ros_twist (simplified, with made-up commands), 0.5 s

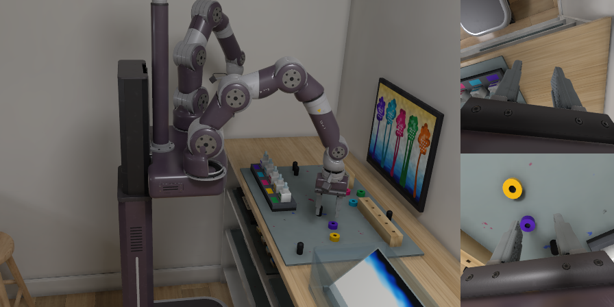R 452 -232 80, 1 4 -100, -93 38 1, 50. L 257 387 204, 0 0 -100, 45 89 0, 46. Base. Camera -152 -1610 898, 18 90 -40, 98 -18 4

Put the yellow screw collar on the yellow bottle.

right_twist: {linear: {x: 0.020, y: -0.096, z: -0.057}, angular: {x: -0.03, y: 0.01, z: 0.24}}
right_gripper: {position: 0.050}
left_twist: {linear: {x: 0.000, y: -0.001, z: 0.000}, angular: {x: 0.00, y: 0.00, z: 0.00}}
left_gripper: {position: 0.046}
cmd_vel: {linear: {x: 0.000, y: 0.000}, angular: {z: 0.000}}
